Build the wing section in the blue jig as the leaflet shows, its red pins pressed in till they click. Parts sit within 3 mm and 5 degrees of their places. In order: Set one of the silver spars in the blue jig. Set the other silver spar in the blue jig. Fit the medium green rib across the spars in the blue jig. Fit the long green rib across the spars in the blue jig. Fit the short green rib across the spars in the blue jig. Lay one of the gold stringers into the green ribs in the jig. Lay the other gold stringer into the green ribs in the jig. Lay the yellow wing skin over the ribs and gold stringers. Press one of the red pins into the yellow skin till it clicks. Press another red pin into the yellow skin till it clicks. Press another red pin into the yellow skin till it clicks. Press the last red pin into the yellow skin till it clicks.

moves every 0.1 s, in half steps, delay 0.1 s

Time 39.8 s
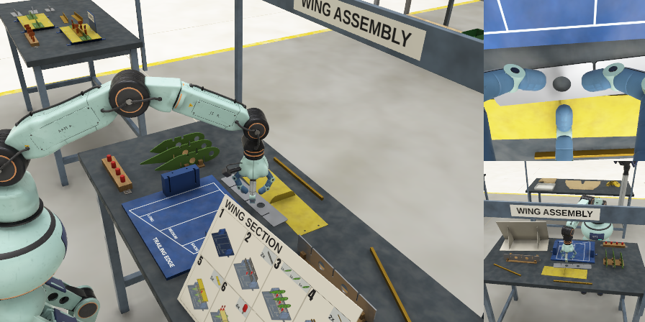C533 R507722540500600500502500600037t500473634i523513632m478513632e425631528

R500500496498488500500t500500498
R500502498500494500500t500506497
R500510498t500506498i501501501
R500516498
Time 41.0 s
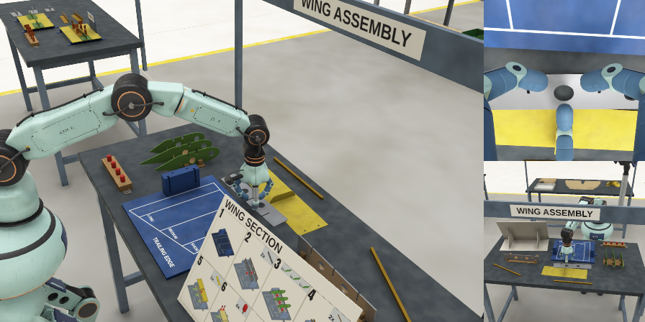C533 R507727539500600500494500600034t500474633i522513633m479513632e426633528

R500532498t500500499i499499500m500499500
R500528500t500504498i495497497m505497497
R500516500t500499501i501500501m499501501
R500506500t500503500i496498499m504498499
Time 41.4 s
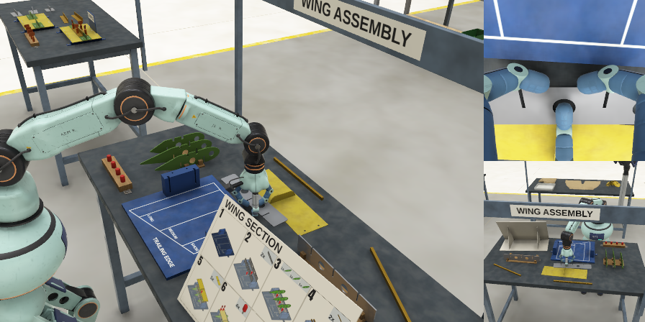C533 R507734539500600500494500600028t500477631i518511631m481511631e428636528

Rt500499502i502501502m498501502
Rt500500501
Ri503502501
hold
hold
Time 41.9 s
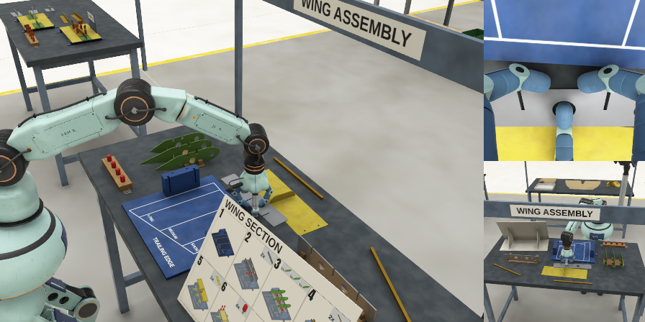C533 R507734539500600500494500600030t500477633i520512632m480511632e428637528

R500502500
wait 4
R500502500
hold
R500502500
hold
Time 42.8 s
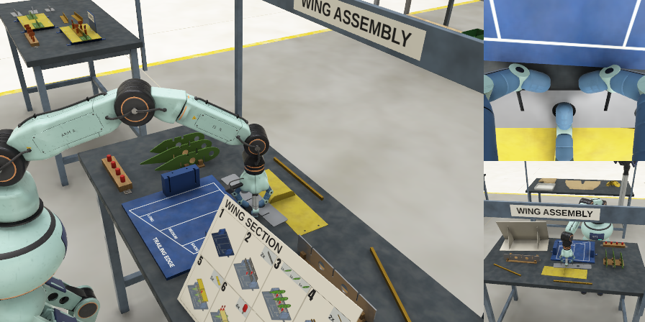C533 R507734539500600500494500600030t500477633i520512632m480512633e428637528

R500502500
hold
Ri501499501
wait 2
R500502500500502500500
R502504500500506500500
R502502500500506500500
hold
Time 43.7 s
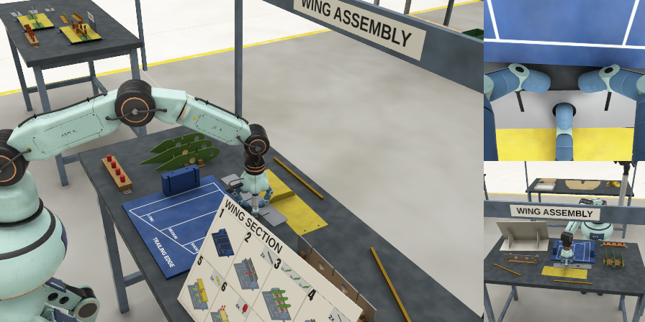C533 R507734539500600500496500600030t500476633i520511633m480512632e428638528

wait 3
Ri501501500
hold
hold
Rt500505500i496498500m504498500
hold
Ri496498500m504498500
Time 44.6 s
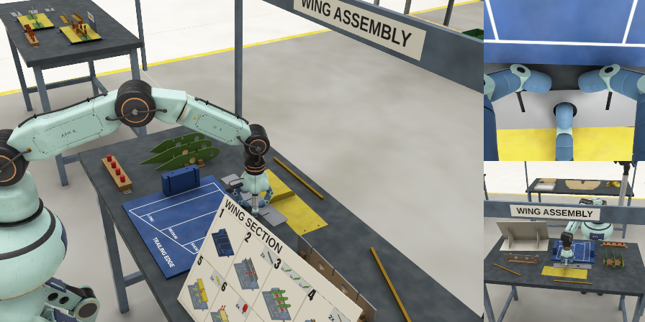C533 R507735539500600500497500600025t500480632i519510632m482510632e428638528

Rt500503500i496498500m504498500
Rt500503500i496498500m504498500
Rt500501500i496498500m500500501
Rt500498500i495498500m499500500
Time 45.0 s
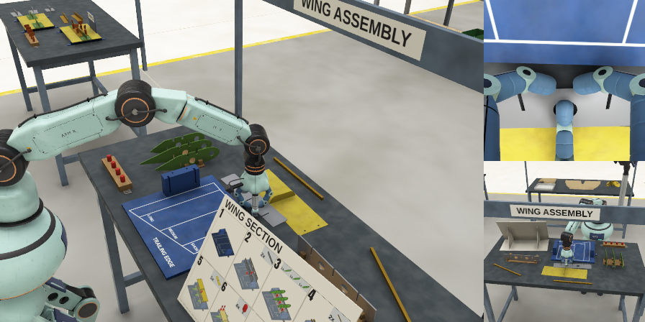C533 R507734539500600500497500600019t500483633i515508633m484509633e428638528

Ri495498500
Ri495498500
Ri495498500
R500500500i495498500
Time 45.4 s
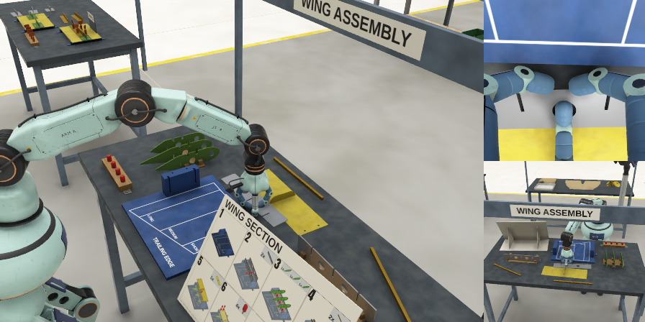C533 R507734539500600500497500600019t500480633i512506633m483509633e428638528

Ri494498500
Ri494498499
R502502500i494498499
Rt500502500i497500498m503499499
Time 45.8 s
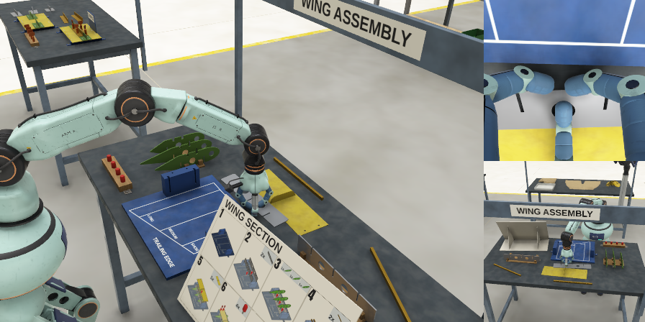C533 R507734539500600500497500600017t500480633i509504634m482510633e428637528

Rt500504498i494499496m506498497
Rt500504498i494499495m506497497
R500500500
hold
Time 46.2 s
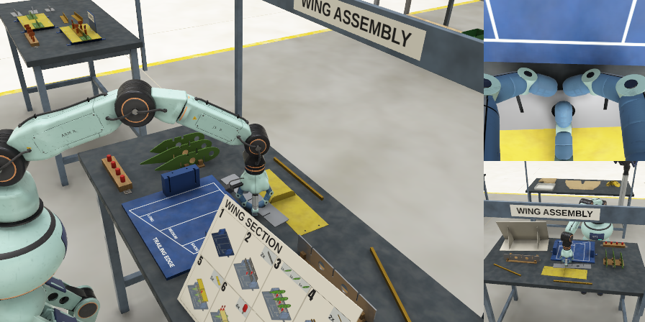C533 R507734539500600500497500600014t500484631i509502633m482509633e428638528

Rm506498497
hold
hold
hold
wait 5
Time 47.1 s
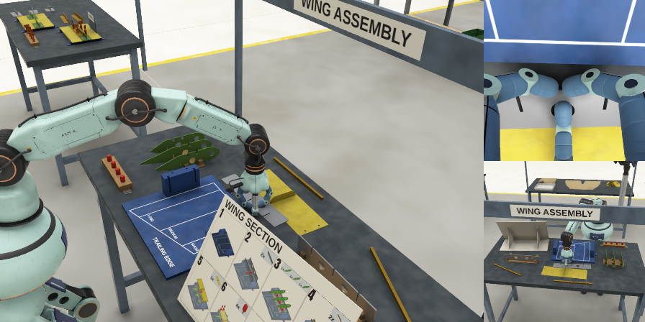C533 R507734539500600500497500600013t500485631i509502633m482509633e428637528

hold
hold
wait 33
R500496500496500504500
R500492500494500510500
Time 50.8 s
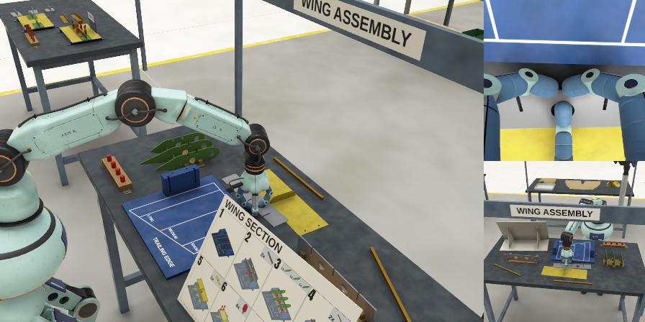C533 R507734539500600500497500600013t500485631i509502633m482509633e428637528

R496490498492500514500
R490490494490502514500i493500496m507497497
R486490494490504514500
R482490492490504514500t500502499i493499496
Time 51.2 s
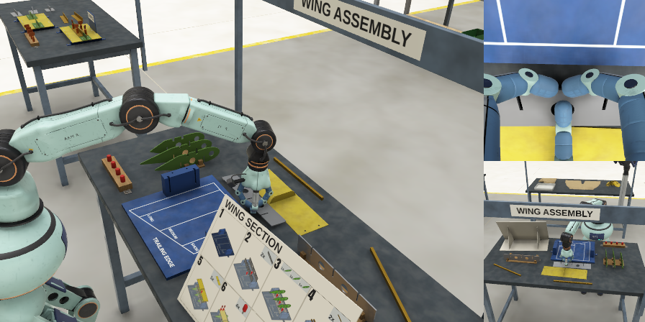C533 R505732538488599492498507600013t500485631i508501632m482509633e430644530

R478492490492504514500t500502500
R478492490492504512500t500501500
R480496490494504510500m508497496
R482500492496504508500
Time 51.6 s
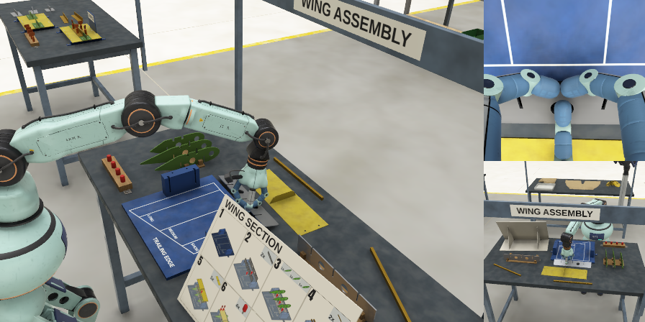C533 R501730536480597488500513599011t500486630i508500632m482508633e430646530

R486500492
R492500494498500502500
R496500498
hold
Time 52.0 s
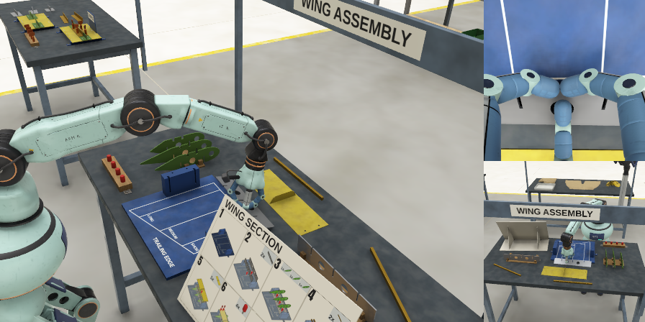C533 R498730534477596486501514599011t500486631i508500632m483508633e430645530

hold
hold
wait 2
R500500496500496500500
R498500494500492500500
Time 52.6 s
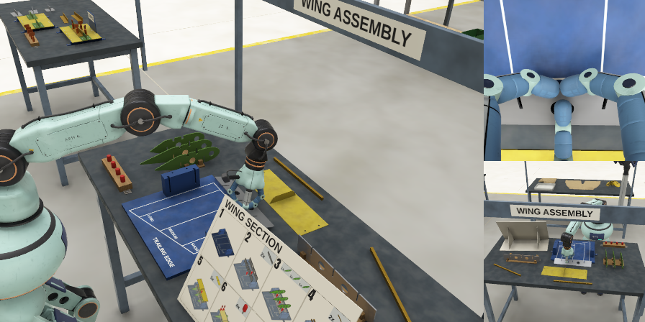C533 R498730534477596486501514599011t500486631i508500632m483508633e430645530

R496502494502494496500
R494504496506498492500
R496502498
hold
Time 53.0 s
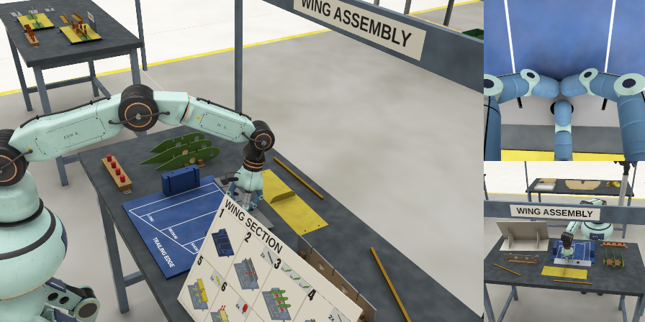C533 R497731533481597488498512599011t500486631i508500632m483508633e429639529

R500500500500500498500
hold
R500500500
Ri493501497
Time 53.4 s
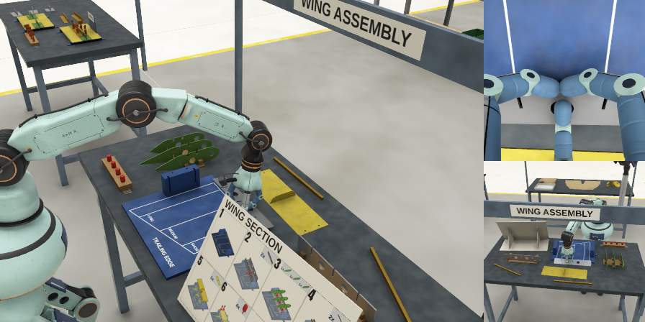C533 R497731533482598488498512599011t500486631i508500632m483508633e428638529

hold
Ri494500497m507498496
Rt500497500i500503498m504500497
Rt500493501i508508500m500502498
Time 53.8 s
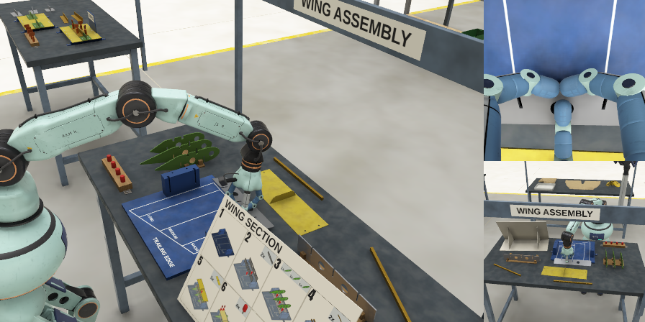C533 R497731533482598488498512599012t500485631i508500632m483508633e428639529

Rt500492502i512510501m497503500
Rt500494502i511510502
Ri506506501m497502501
hold
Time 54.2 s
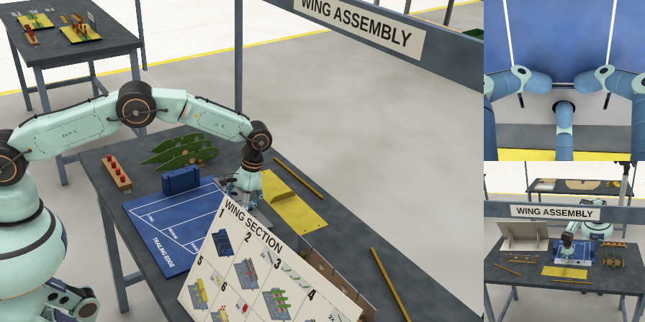C533 R497731533482598488498512599027t500478633i519510633m481511633e428639529

hold
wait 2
R502492502
R504480502
R504464502
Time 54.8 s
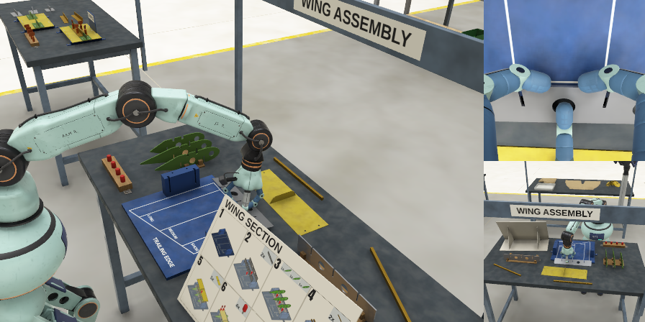C533 R498729534482598488498512599030t500477633i520512633m480512633e428638529

R502452502
R500454502
R500466500
R500482500
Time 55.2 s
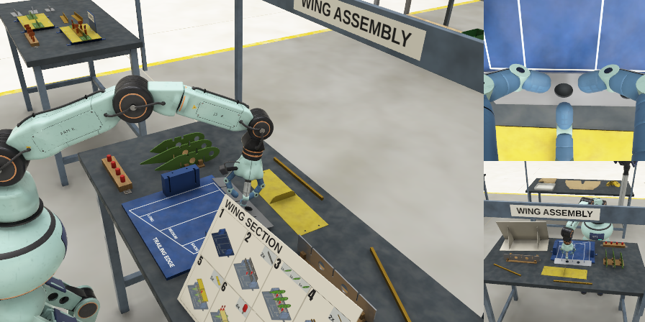C533 R498720534482598488498512599030t500477633i520512633m480512633e427634529

hold
R500500500
hold
hold
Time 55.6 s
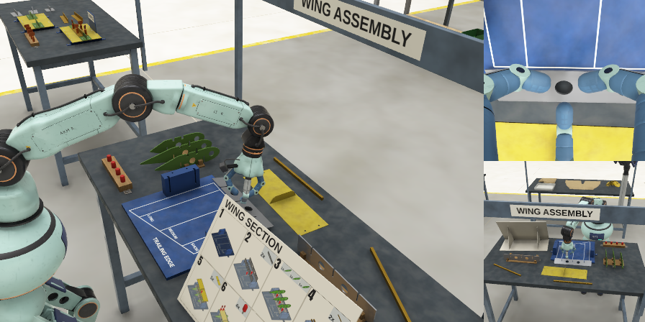C533 R498719534482598488498512599030t500477633i520512633m480512633e427634529

Rt500493506i506503506m494503506
Rt500479513i522512514m478512514
Rt500457515i536521515m464521515
Rt500455508i542525507m458525507
Rt500465501i529517501m471517501
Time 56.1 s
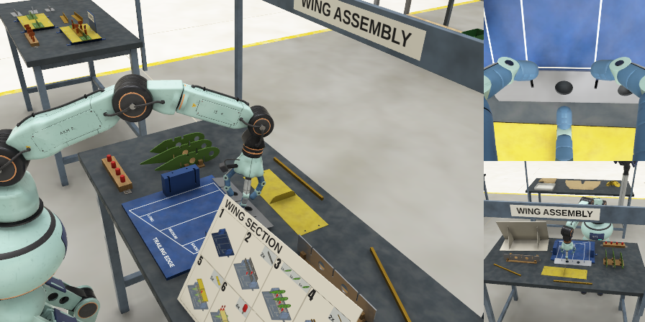C533 R498719534482598488498512599074t500455646i539522646m461523647e427634529

Rt500481497i517510497m483510497
Rt500491498m493504498
hold
hold
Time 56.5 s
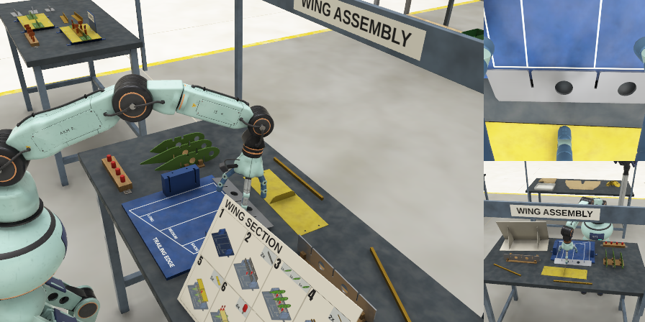C533 R498719534482598488498512599142t500419647i569540647m431540647e427634529

R498500502498506500500t500512501i490494500m509494500
R498498506498514500500t500514500i489494500m510494500
R498498510496526498500i490494500m509494500
R496498512492536496500t500506499i490494499m509495499
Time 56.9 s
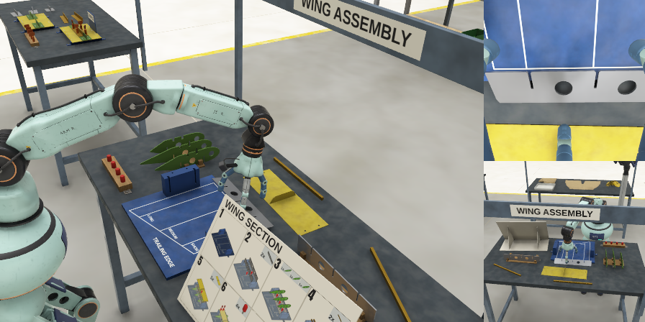C533 R498719534481597488503513599128t500428648i562536647m437536647e427634529

R494496516490544496500t500505500i490494500m509495500
R492496518490550494500t500505500i490494500m510495500
R492496518490554494500t500506500i495497500m510494500
R492494520490556494500t500507500i495497500m504498500
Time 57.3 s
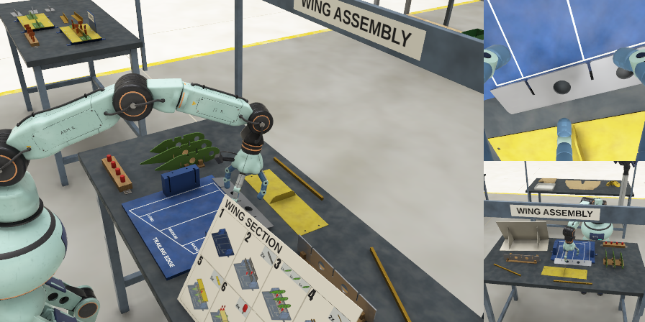C533 R497718538481597487535519592106t500436647i551529646m447530647e426634531

R492496520490554496500t500508500i496498500m504498500
R492496518490552496500i499500500m501500500
R492498516490548496500t500502500i492495500m509495500
R494496514492542496500t500501500i499499500m502499500
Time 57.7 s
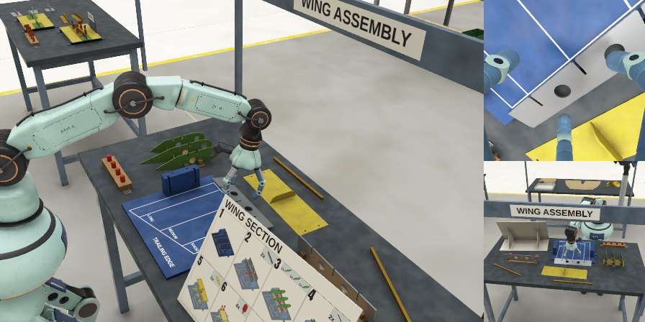C533 R495717542479597488572524565092t500445647i546527646m453527647e425633533

R496498510494530498500t500503500
R498500506496518498500t500506500i495497500m505497500
R500510502t500502500i501501500m498501500
R500518500500502500500m498501500
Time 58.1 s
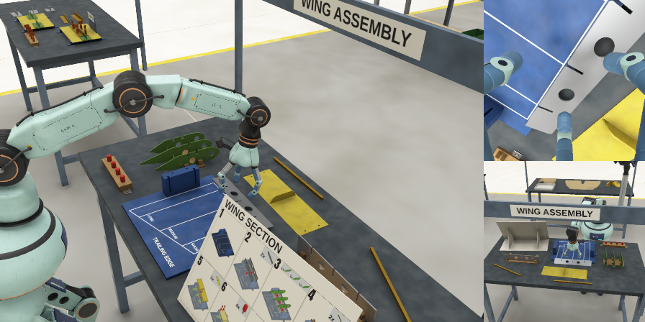C533 R494717544479597488584524549085t500448647i543525647m457525647e425633534

R500522500t500499500
R500518500i502501500
hold
hold
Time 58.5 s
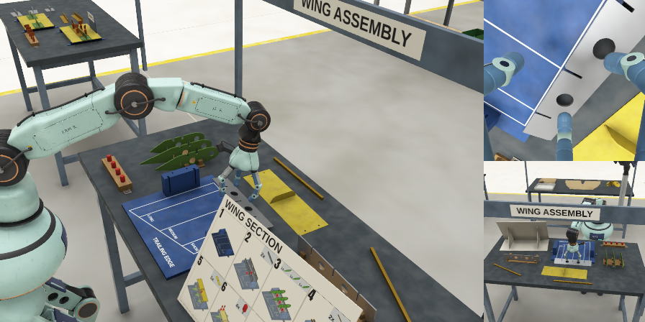C533 R494721544479597488584525548087t500448647i544526647m455526647e426635534

R500500500
hold
R500504500
R498516498
R496528498
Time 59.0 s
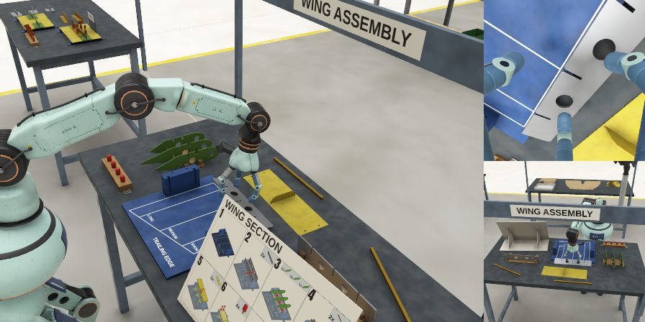C533 R494721544479597488584524548087t500448647i545526647m455526647e426635534

R496530498
R496526498
R496520498
R496514498
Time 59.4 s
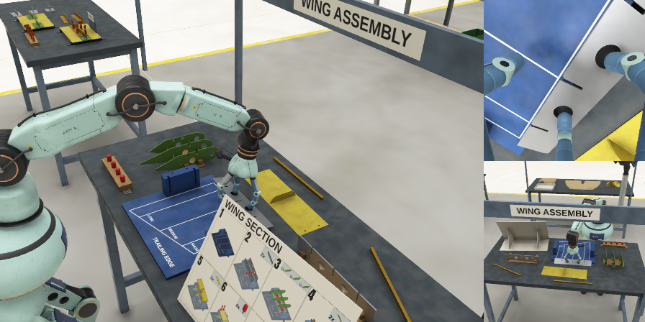C533 R493727544478597488584525548087t500448647i545526647m455526647e426637534

R498508500
hold
R500502500500500500500
hold
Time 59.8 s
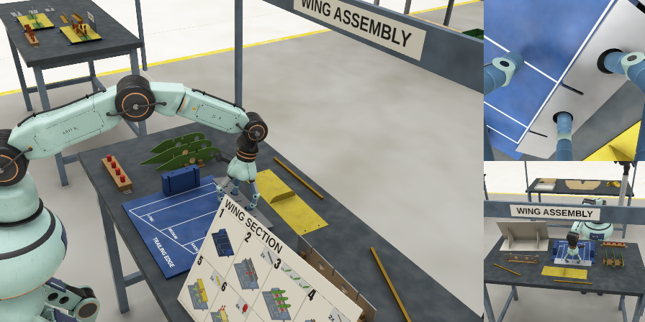C533 R493729544479597488584524548087t500448647i545526647m455526647e426637534

Rt500505500i496498500m504498500
hold
Rt500505500i496498500
Rt500505500i496498500m504498500
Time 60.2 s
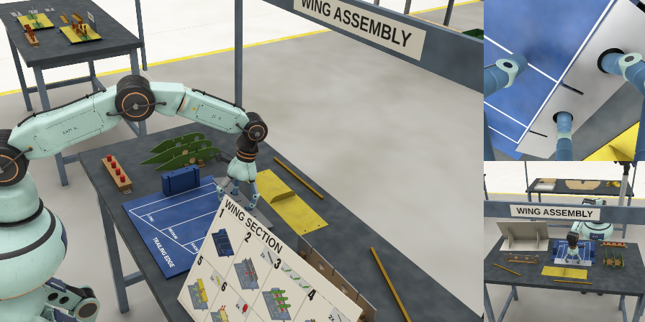C533 R493729544479597488584524548080t500453647i542524647m458524646e426637534

Rt500505500i496498500m504498500
Rt500505500i496498500m504498500
Rt500505500i496498500m504498500
Rt500505500i499500500m501500500
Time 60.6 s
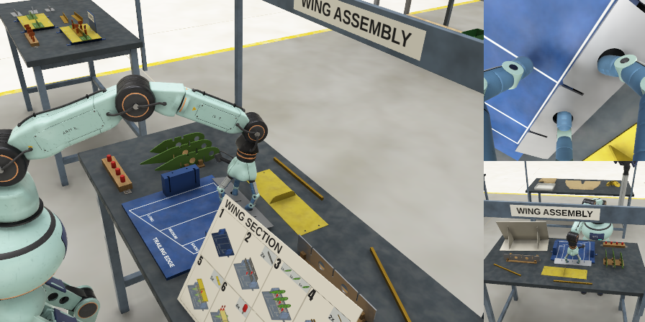C533 R493729544479597488584524548072t500458647i539522647m460523647e426637534

Rt500505500i501500500m500501500
Rt500506500i501500500m500501500
Rt500506500
R500502500t500506500
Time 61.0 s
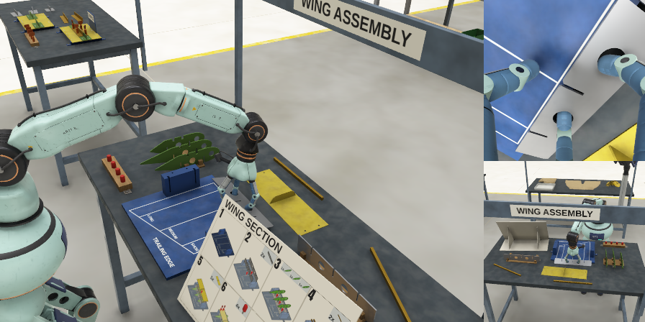C533 R493729544479597488584524548068t500465647i539522647m460523647e426637534

Rt500506500
Rt500506500
Rt500506500
Rt500506500
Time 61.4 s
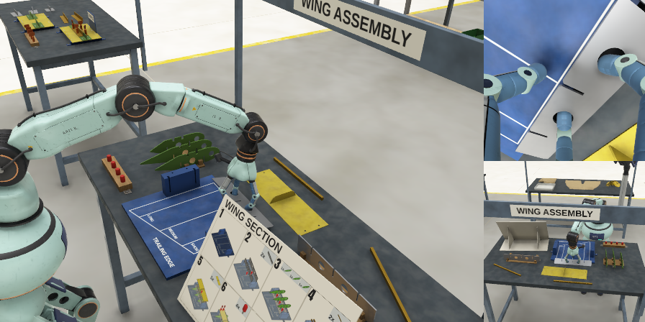C533 R493729544479597488584524548062t500473647i539522647m460523646e426637534

Rt500506500
Rt500506500
Rt500506500
Rt500506500
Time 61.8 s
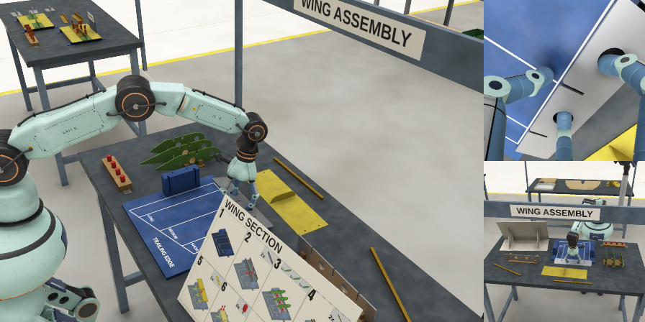C533 R493729544479597488584524548057t500481647i539522647m460523646e426637534

Rt500506500
Rt500506500
Rt500506500
Rt500506500
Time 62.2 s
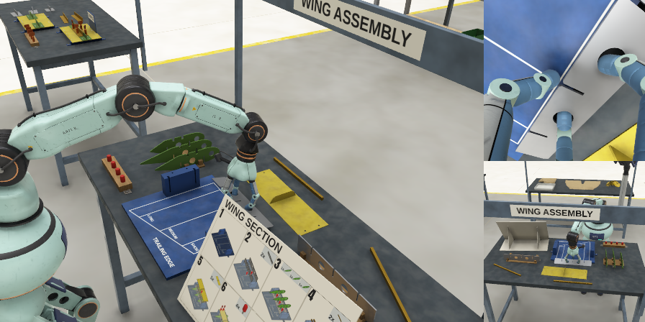C533 R493729544479597488584524548054t500486647i540522647m460523646e426637534

Rt500507499
Rt500507499
Rt500504498i497499500m503498500
Rt500510494i487493497m513492497
Rt500516490i477487494m522487494
